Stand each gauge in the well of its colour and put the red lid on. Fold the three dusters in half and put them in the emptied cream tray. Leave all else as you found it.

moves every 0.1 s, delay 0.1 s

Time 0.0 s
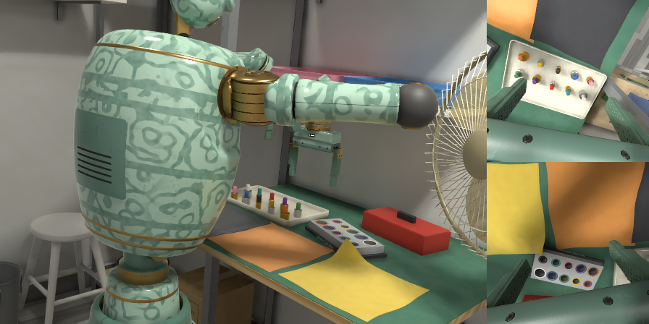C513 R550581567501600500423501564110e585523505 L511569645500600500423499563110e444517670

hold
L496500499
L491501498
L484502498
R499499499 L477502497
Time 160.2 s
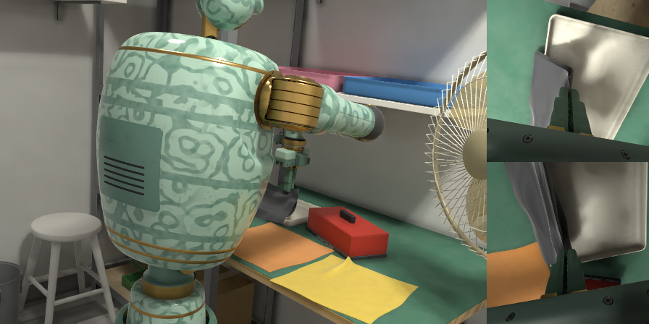C513 R544608631499600500574500567002e578542568 L513608664500600500574500567003e440551656

R511508509501501500500 L510508509
R511508509 L511508510
R511508509 L512508509
R510509509 L511509509
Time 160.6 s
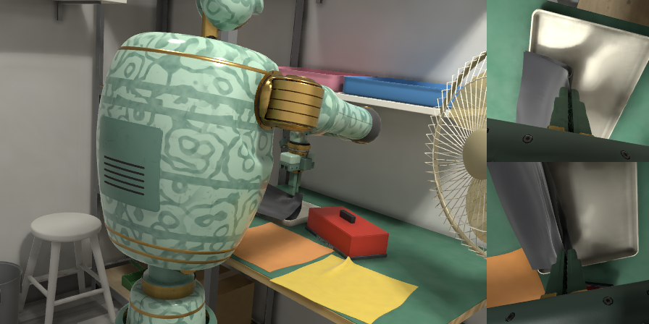C513 R549612635499600500575500567002e576543569 L517612668500600499574500567003e446553654

R510510509 L510510509
R510510508 L510510508
R509510508 L510510508
R509511508 L509510508501499499500
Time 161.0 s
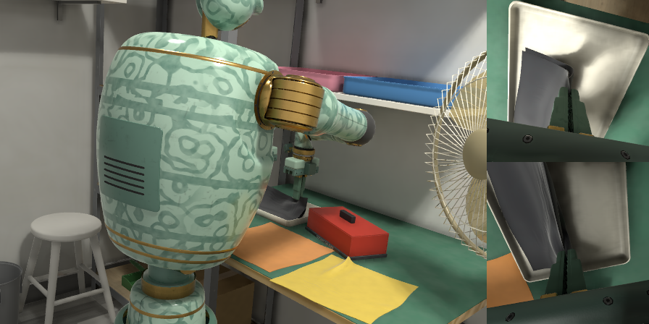C513 R553616639499600500575500567002e573546571 L521617672500600499574501567003e452555652

R509512507 L509511507
R508512507 L509512507
R508512507 L508512507
R507511506 L507511506
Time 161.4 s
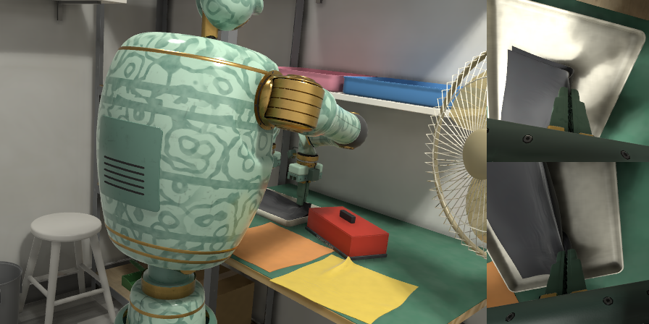C513 R557622642499600500575500567002e568548573 L525622675500600500574500567003e458556649

R506510505 L506510505
R504507504 L504508503
R503505502 L503505502
hold
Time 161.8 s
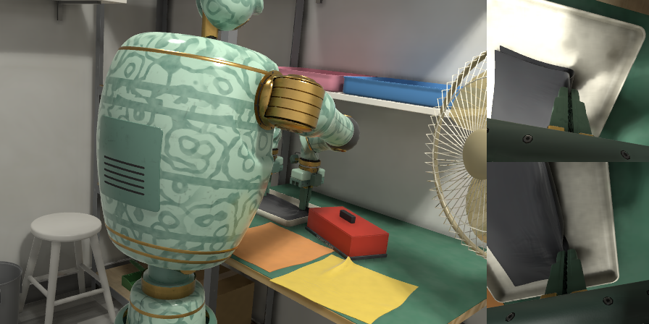C513 R559626644500600500575500567002e565550575 L527626677500600500574500567003e462557647

L501500500
hold
R500500500
hold
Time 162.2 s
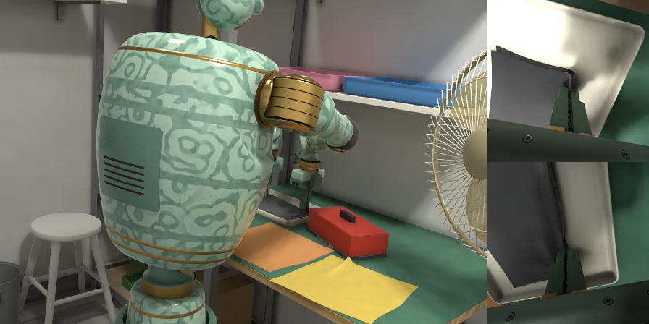C513 R559626644500600500575500567002e565550575 L527626677501600500574500567003e462557646

hold
hold
R501500501500500500510 L501499501500500500507
R502499502500500500518 L503498502500500500517
R503498503 L504498503
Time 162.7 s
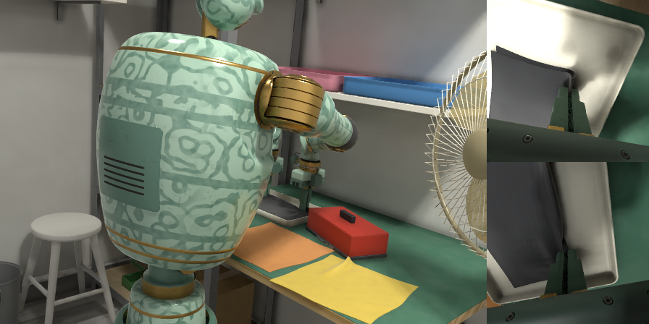C513 R559626644500600500575500567020e564550575 L527626677500600500574500567019e463557646

R504498503500500500510 L504498503500500500510
R504498503 L504498503
R503497503501500500504 L503497503500500500504
R503494502 L502494502
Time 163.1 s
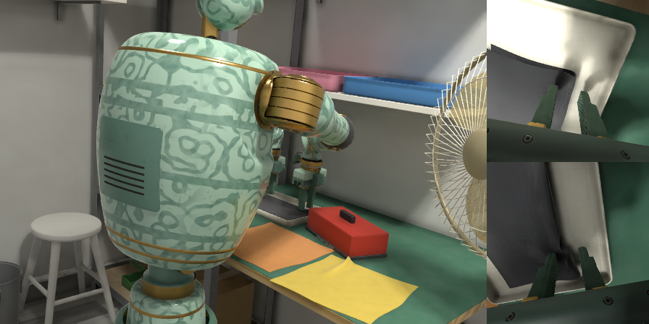C513 R561625646499600500575500567034e562550576 L529625679500600500574500567034e467556645

R502491501 L502490501
R500486500 L500486499
R498483498500500500506 L497483498500500500506
R494482494 L493482495
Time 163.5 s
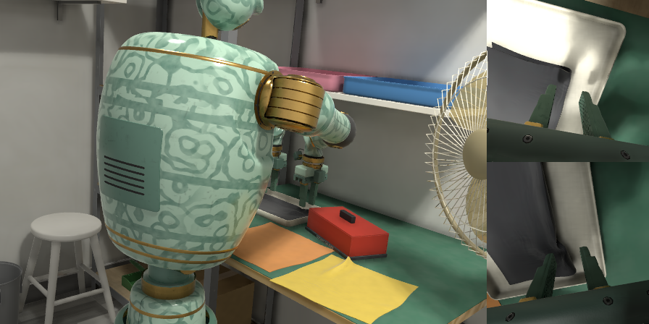C513 R562621646499600501575500567040e565547576 L530621679500600500574500567040e465554647

R491483491 L491483492
R493489494e508498495 L493490494
R498496497499500500500e501502499
R500500499
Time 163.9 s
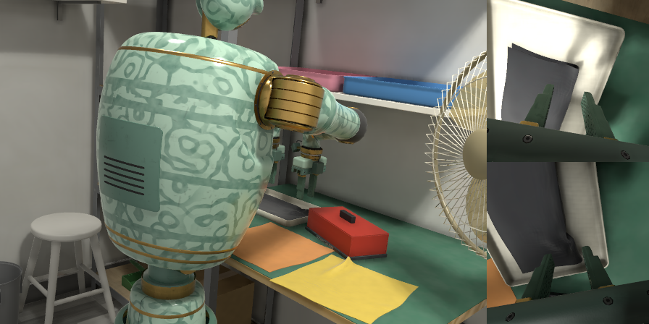C513 R559615644500600501575500566040e569545574 L527615677501600500574499567040e460553649

hold
B499500500
B492502500
B478504500
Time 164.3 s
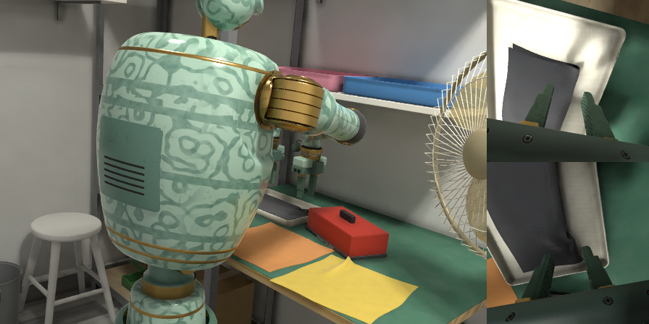C513 R559615644499600500575500566040e568545573 L527616677500600500574500567040e459553648

B463507501
L497496497 B452509501
B445511500
B444511501
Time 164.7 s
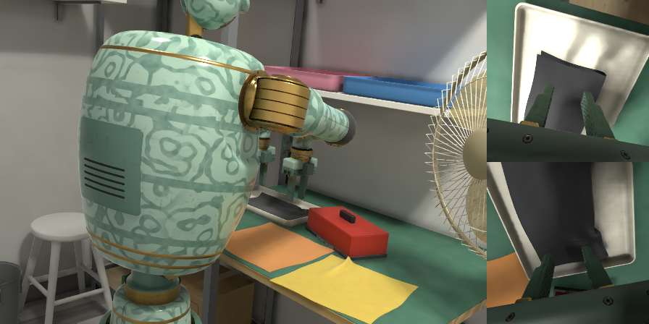C513 R546615632499600500575500567040e554545560 L514615665500600500574500568040e445553635

B448510501
B456509501
B469506501
B485503501
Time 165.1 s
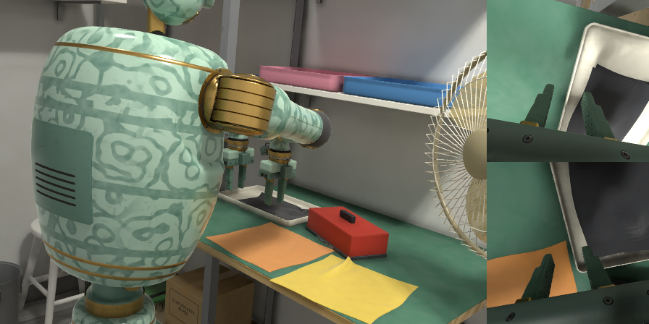C513 R530615618500600500574500567040e539545547 L498615651501600500574500568040e430553622

hold
hold
hold
hold
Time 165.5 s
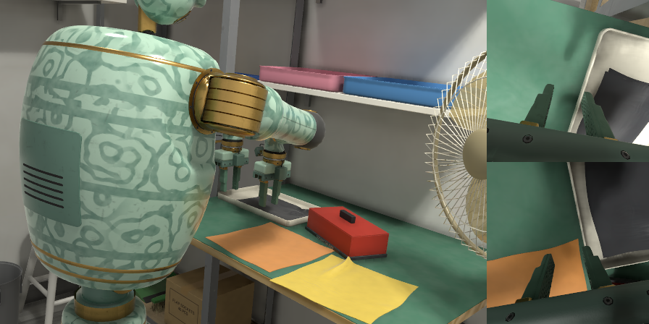C513 R529616617499600500574500567040e539545547 L497616650500600500573500568040e430553622

hold
hold
R501500494500500500510 L501499494500500500510
R503499487 L502499487
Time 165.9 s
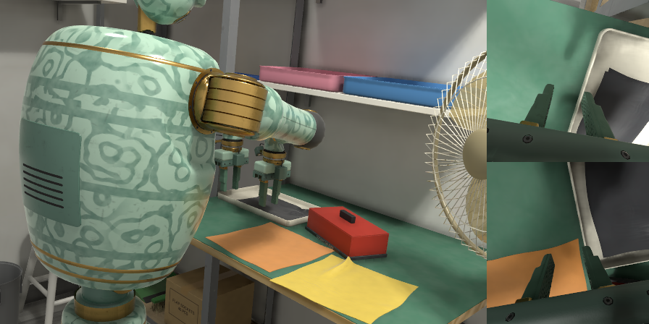C513 R528615617499600500574500567044e540545546 L496615650500600500573500568040e429553622

R505498479 L504499480
R507498473 L506498474500501500500
R508498467500501500500 L507498468
R509498462 L508498464
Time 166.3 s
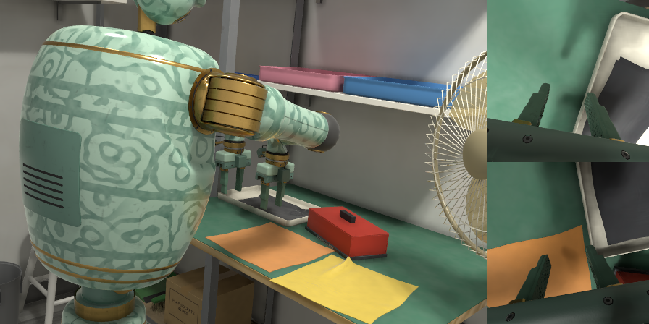C513 R531615607500600501574500567050e551545537 L499615641501600500574499567050e429555621

R509498461 L509498462
R510499461499500500500 L509498462499501500500
R510499461499501500500 L509498462
R509499460 L509498462500501501500
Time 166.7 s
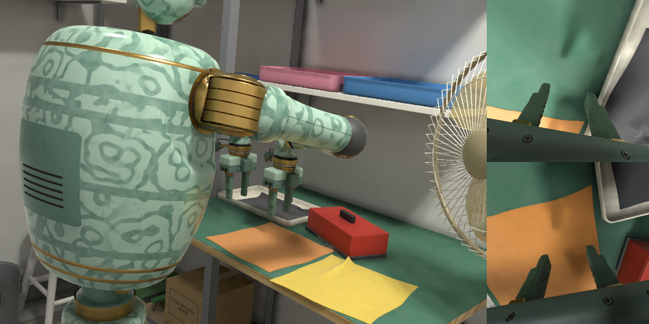C513 R536614591500600501575499566050e562544523 L504614625501600500575500567050e431556620

R509499460 L509498462
R510499461 L509498462500501500500
R510498461499501500500 L509498463
R509498462 L508498464499501500500
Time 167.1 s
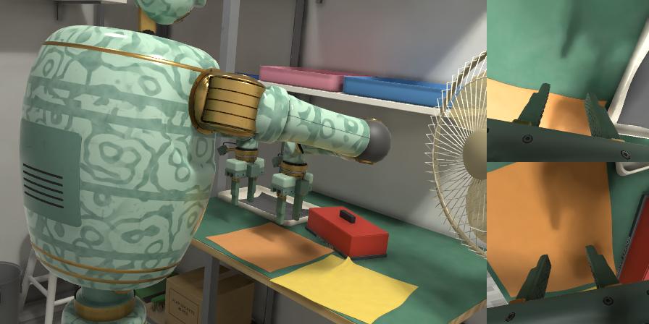C513 R540614575500600501576500565050e570543508 L508614609500600500575499566050e437556617

R508499465 L508498466
R507499470 L507498470500501500500
R506499477 L505499478
R504499484 L503499485
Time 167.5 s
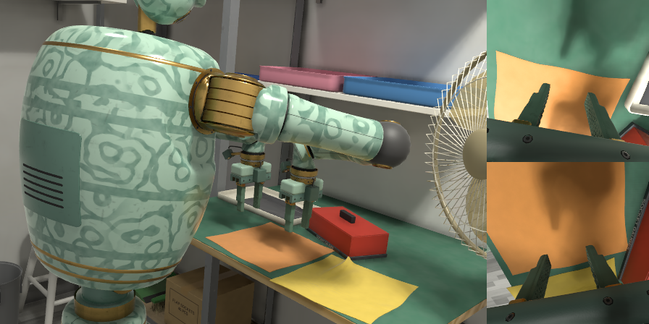C513 R544613561500600501576500565050e573542496 L512613596500600500576499565050e442556613

R502500492 L501499492
R500500497
hold
hold
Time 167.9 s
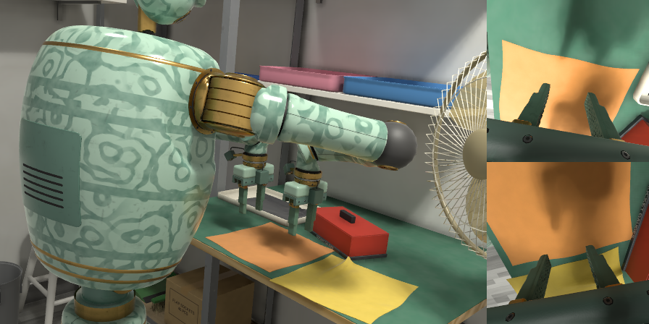C513 R545613558500600500576500565050e574541494 L513613593500600500576500565050e443556613

hold
hold
R500504500 L499505500
R500509499 L499510501
R500516499 L499516502
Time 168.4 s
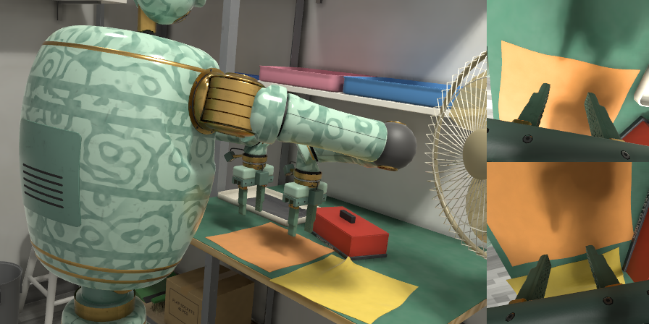C513 R545615558500600500576500565050e573542494 L513615593500600500576500565050e443557612

R500520498500500499500 L499520502
R500522498 L498523502
R500521498 L498522502
R499517498 L498518501500499500500
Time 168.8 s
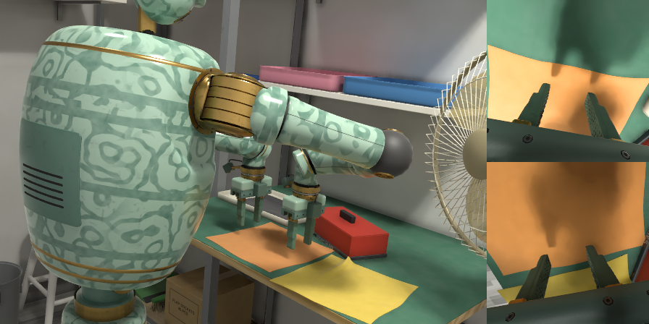C513 R545624557500600500576500565050e572547494 L512625594500600500576500565050e442562610

R499512499 L499512501
R500506499 L500506501
R500502499
hold
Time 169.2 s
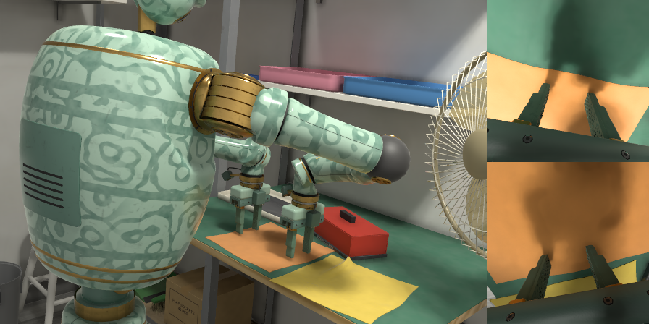C513 R545628557501600500576500565050e572548494 L512628594500600500576500565050e441564609

L499499499
hold
hold
R500501500 L500501500
R500502500 L500502500
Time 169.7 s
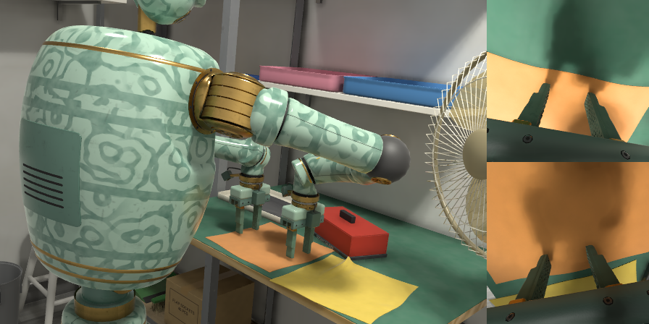C513 R545628557501600500576500565050e572549494 L512628594500600500576500565050e441564609

R499502500 L500503499
R499502500 L500502499
R500502500 L500502500
R500503500 L500503500
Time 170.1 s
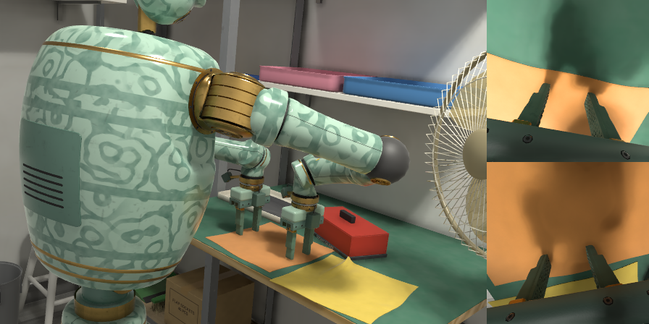C513 R545629557501600500576500565050e572549495 L512629594500600500576500565050e442565609

L499503500
R499503499500500500493 L499503500500500500493
hold
hold
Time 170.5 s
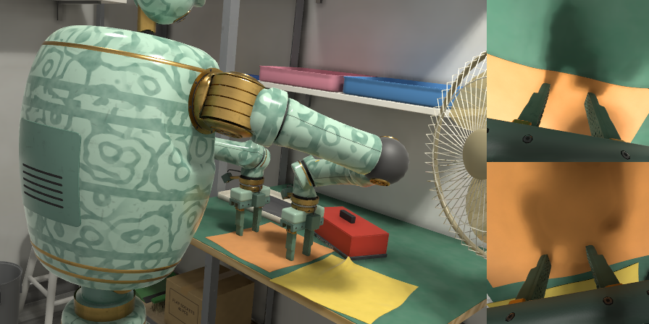C513 R545630557501600500576499565045e571549495 L512630594500600500576500565044e442565608

hold
R500502500500500500493 L500503500500500500494
hold
R500503500500500501494 L500502500500500500493
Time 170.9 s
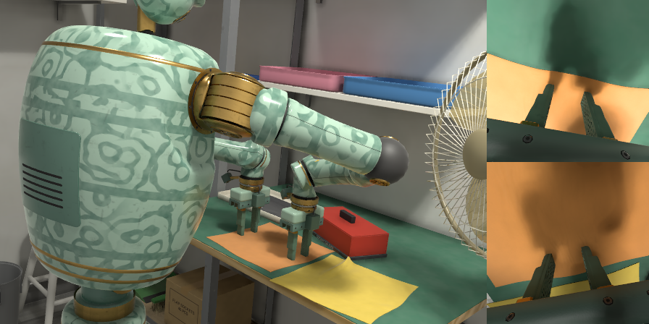C513 R545630557501600500576499565038e571549495 L512630594500600500576500565039e442565608

hold
R500502500500500500493 L500502500500500500493
L500503500
R500503499500500500494 L500503500500500500494
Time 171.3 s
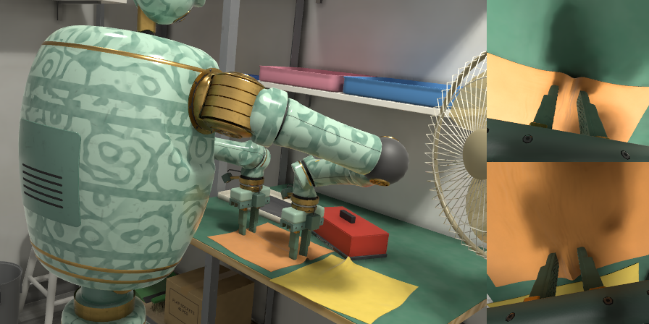C513 R545630557501600500576499565028e571549495 L512630594500600500576500565027e442565608

L500502500
R500502499500500500493 L500502500500500500493
hold
R500503499500500501493 L499503500500500499494
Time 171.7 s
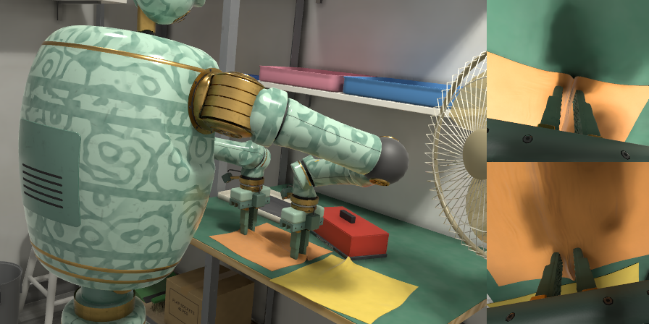C513 R545630557501600500576499565017e571549495 L512630594499600500576500565016e442565608

hold
R500503499500500500494 L500502501499500500494
R500502499500500500494 L500503501499500501495
R500503499 L500503501500500500495
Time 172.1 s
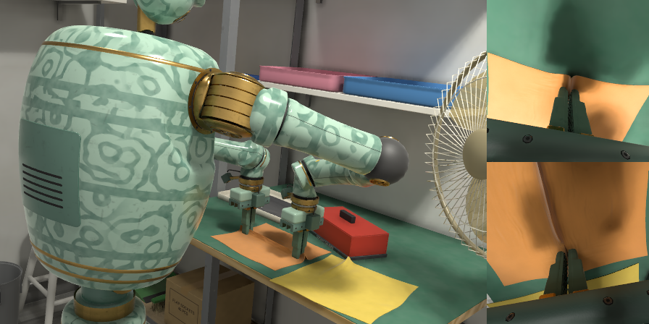C513 R545630557501600500576499565003e571550495 L512630594500600499576500565003e442565608

hold
L499502501
hold
hold
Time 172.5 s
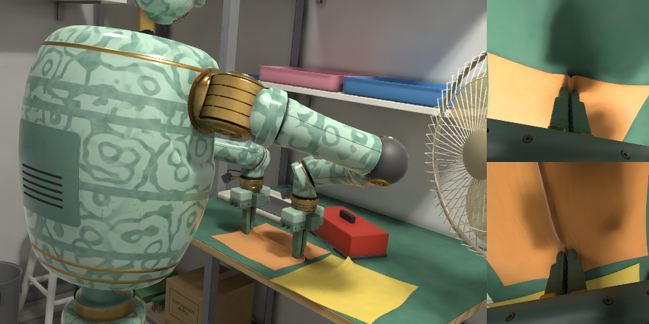C513 R545630557500600500576500565003e571550495 L512630594500600500576500565002e441565608

L500503501
hold
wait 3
L499502501
hold
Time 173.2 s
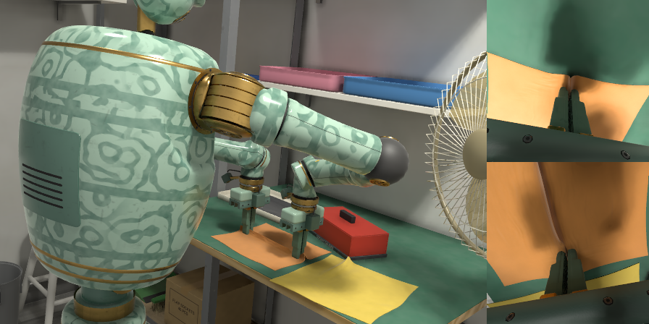C513 R545630557500600500576499565003e571550495 L512630594500600500576500565002e441565608

L500503501
R501502499
hold
hold
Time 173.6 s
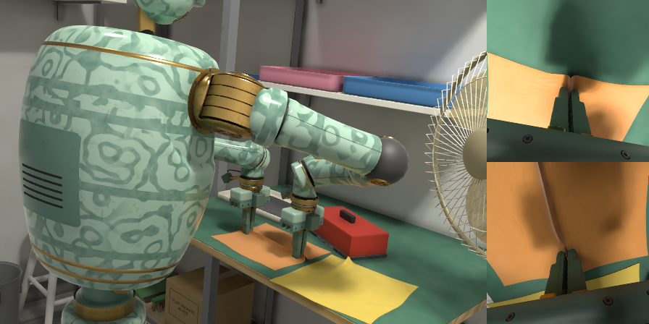C513 R545630557500600501576499565003e571550495 L512630594500600500576500565002e442565608

R500503499
hold
L499502501
hold
L499503501
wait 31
R501502499 L500502501
hold
R500501499 L499501501
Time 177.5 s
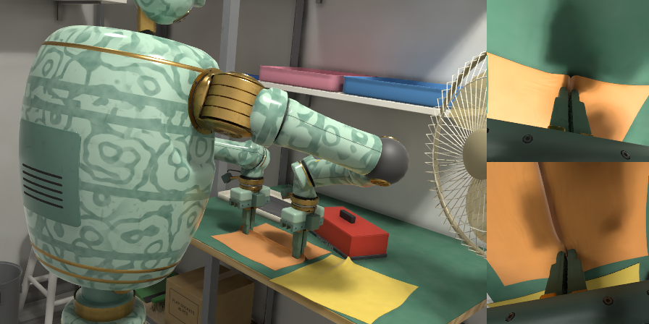C513 R545630557500600500576500565003e571550495 L512630594500600499576500565002e441565608

R500500499 L499500501
R501499499 L499499501
R500497499 L499497501
R500494500 L500494501
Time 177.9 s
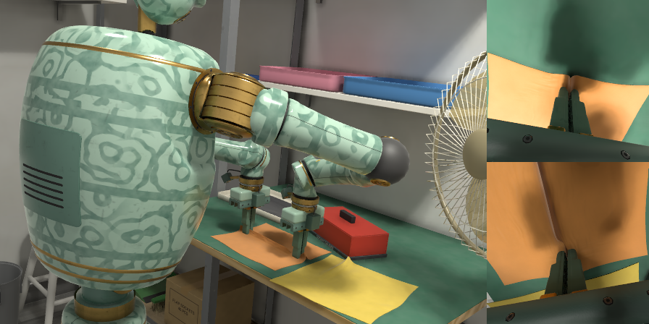C513 R545629557500600500576500565003e572549494 L512629594500600499576500565002e441565609

R500492500 L500492500
R500488500 L499488499
R499484500 L499484499
R499480500 L500479500
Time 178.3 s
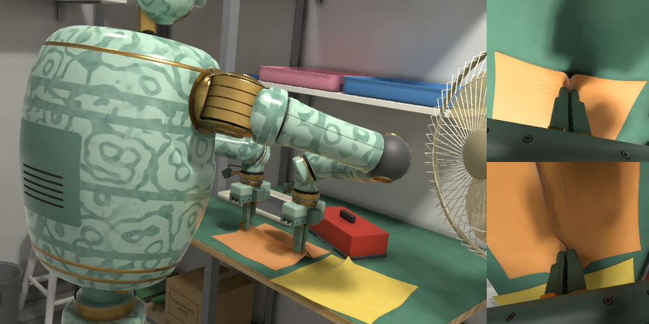C513 R545624557500600500576500565003e572547494 L512624594500600500576500565002e441562610

R500477500 L500477500
R500476499 L500476500
R500476499 L499477499500500501500
R499476500 L499476499
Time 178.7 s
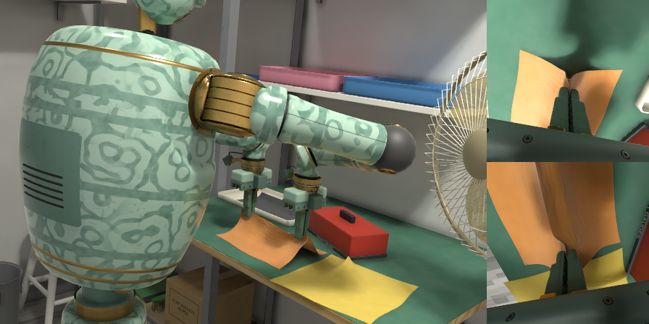C513 R545614557500600501576499565003e574542493 L512614594500600500576500565002e442557613

R499477500 L499477500
R500477499 L499477500
R500477499 L500477500
R500478500499499500500 L500479500
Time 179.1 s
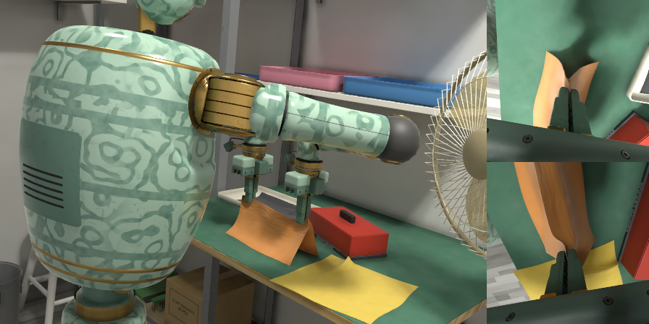C513 R545604557500600501576500565003e574537492 L512604594500600500576500565002e443550615

R500481500 L499482500
R499486500 L499486500
R499491499 L499490500
R500495499 L500494500
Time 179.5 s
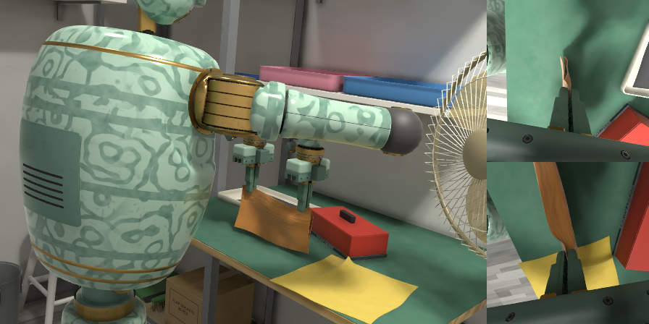C513 R545598557500600500576500565003e575534492 L512598594500600500576500565002e443546616

hold
hold
hold
hold
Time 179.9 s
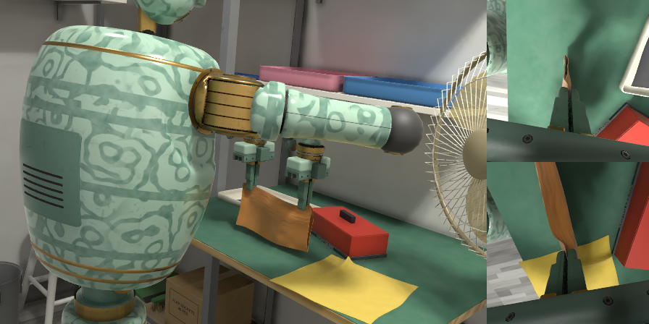C513 R545598557500600500576500565003e575534492 L512598594500600499576500565002e443546616

hold
hold
hold
hold
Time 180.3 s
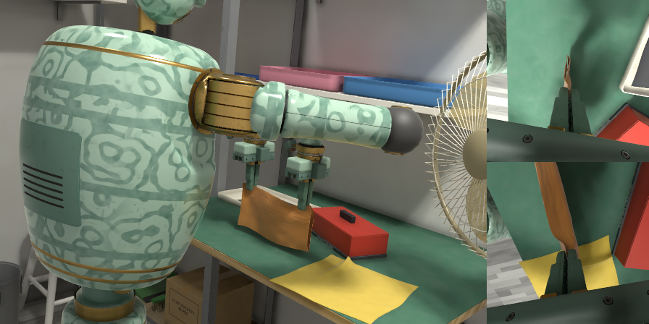C513 R545598557500600500576500565003e575534492 L512598594500600499576500565002e443546616

hold
hold
hold
hold
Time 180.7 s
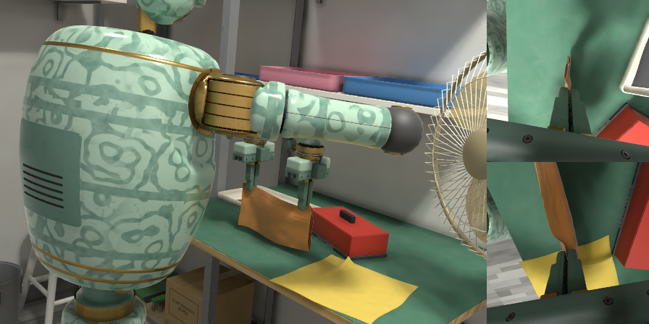C513 R545598557500600500576500565003e575534492 L512598594500600499576500565002e443546616

hold
hold
hold
hold
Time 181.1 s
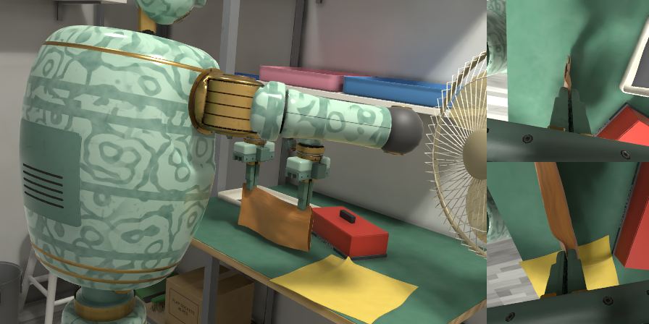C513 R545598557500600500576500565003e575534492 L512598594500600499576500565002e443546616

hold
hold
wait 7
R496499503 L496499502
R491499506 L491499506
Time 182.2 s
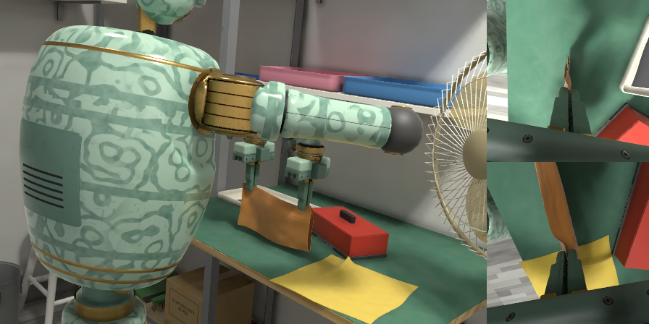C513 R545598557500600500576500565003e575534493 L512598594500600499576500565002e443546617

R486498511 L485498511
R482497515 L481498514500499500500
R478497518500499499500 L477497517
R475497520 L474497519
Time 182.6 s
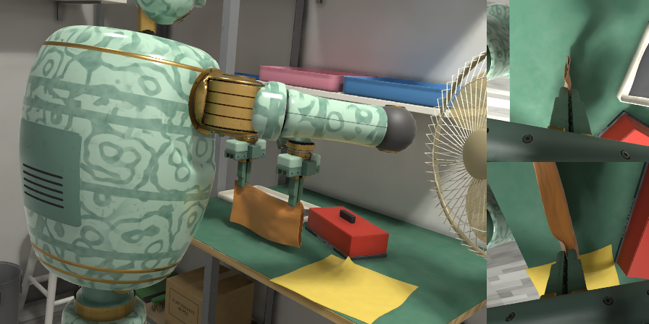C513 R537597563501600500575500566003e573534502 L504597600500600500575500566002e435545622

R473497520 L472496520e471501514
R473497521 L472497520500499500500
R474497521500499500500 L473497520
R474496521 L473497520
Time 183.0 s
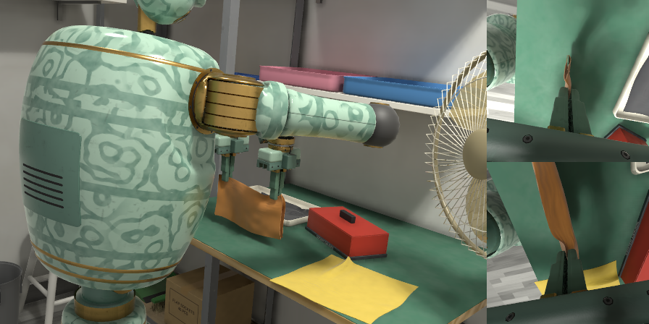C513 R526596572501600500575499566003e568535515 L492596608501600499575500567002e422546627

R474496520501499501500 L473497520500499501500
R474497520 L473497520
R473498520500499500500 L473496521501499500500
R474497520 L473497520
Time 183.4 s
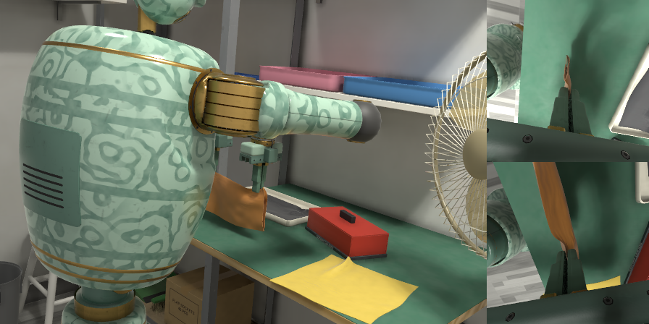C513 R514595581500600500574500567003e562535527 L480594617501600500574500567002e409544630

R476497519 L475497518
R480497516501499500500 L479497515500499501500
R485498512 L485498511
R490498508 L490498508
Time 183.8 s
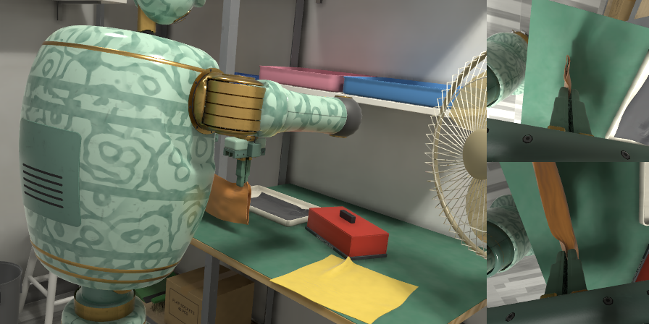C513 R505594588501600500573499568003e555534536 L471594623500600500573500568002e399543631

R495499504 L494499504
hold
hold
hold
